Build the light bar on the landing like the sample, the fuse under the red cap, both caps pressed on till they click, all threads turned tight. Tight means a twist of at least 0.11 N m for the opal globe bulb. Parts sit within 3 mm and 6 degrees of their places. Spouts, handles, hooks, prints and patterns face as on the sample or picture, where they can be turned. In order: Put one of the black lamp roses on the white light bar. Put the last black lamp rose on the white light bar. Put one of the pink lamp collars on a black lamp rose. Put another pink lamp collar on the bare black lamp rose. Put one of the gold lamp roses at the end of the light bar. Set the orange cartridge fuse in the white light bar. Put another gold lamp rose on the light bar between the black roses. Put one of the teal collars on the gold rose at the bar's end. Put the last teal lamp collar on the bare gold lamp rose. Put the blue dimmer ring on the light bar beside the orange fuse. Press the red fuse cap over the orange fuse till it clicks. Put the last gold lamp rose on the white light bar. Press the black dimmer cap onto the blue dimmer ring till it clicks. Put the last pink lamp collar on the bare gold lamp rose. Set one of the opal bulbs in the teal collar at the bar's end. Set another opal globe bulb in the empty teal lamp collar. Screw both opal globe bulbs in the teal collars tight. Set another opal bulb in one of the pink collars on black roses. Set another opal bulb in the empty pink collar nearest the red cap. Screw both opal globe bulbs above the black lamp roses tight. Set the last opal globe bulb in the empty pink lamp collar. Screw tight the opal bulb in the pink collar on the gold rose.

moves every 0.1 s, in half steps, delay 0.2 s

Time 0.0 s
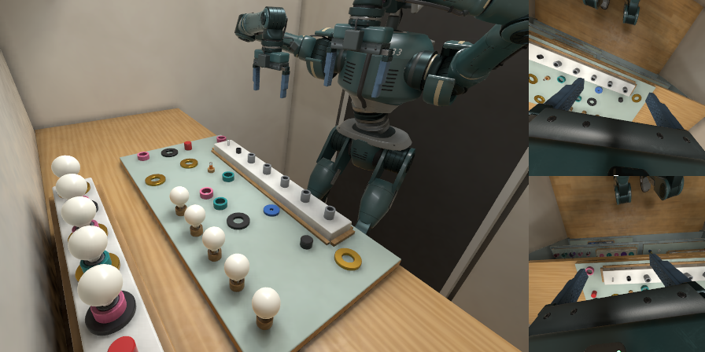C531 R506562483500600499574499433110e482519554 L551539410500600501574500433110e624497397

hold
B504500498
B515502493
B529503486
B542504480
B551504475
B557505472
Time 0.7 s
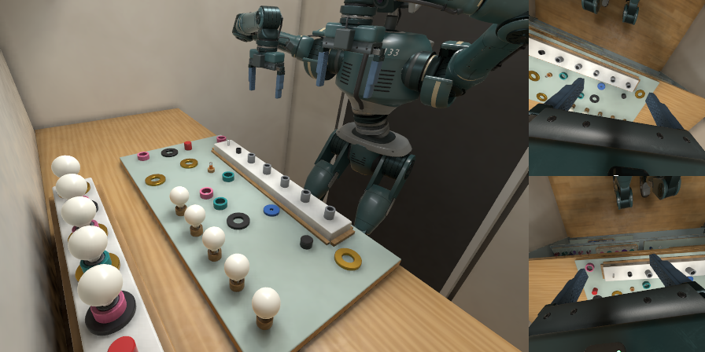C531 R500562480500600499572499430110e480519552 L544539405500600501572500431110e618497391

B559505471
B557505472
B551504475
B542504479
B529503485
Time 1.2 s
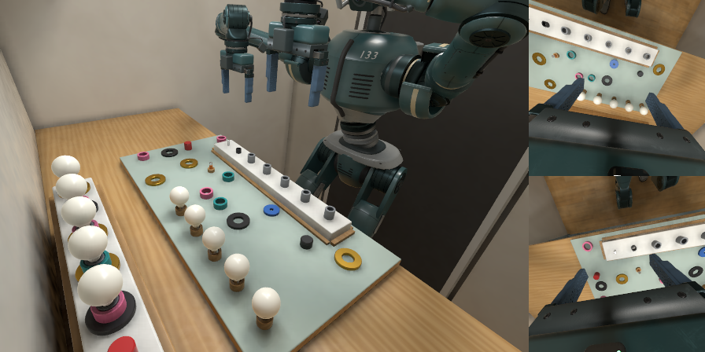C531 R478562466500600499564499423110e466519541 L513540387501600501564500424110e586497367

B515502492
hold
hold
hold
hold
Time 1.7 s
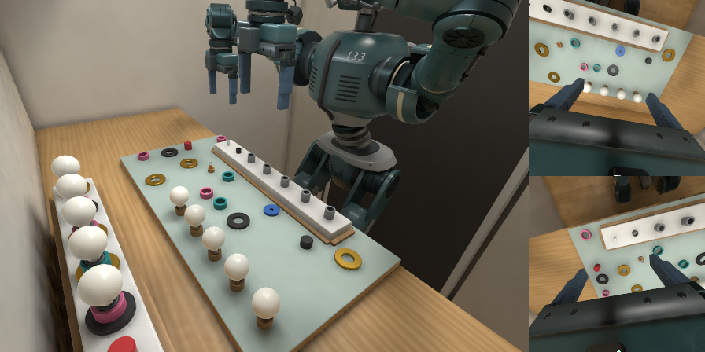C531 R470562463500600499561499421110e459519536 L502539382501600501561500421110e571497357

hold
hold
hold
R489510499500504500460 L497512499500498500460
R474522498500506500500 L495528497500494500500
R453538496500508500500 L489550493500492500500
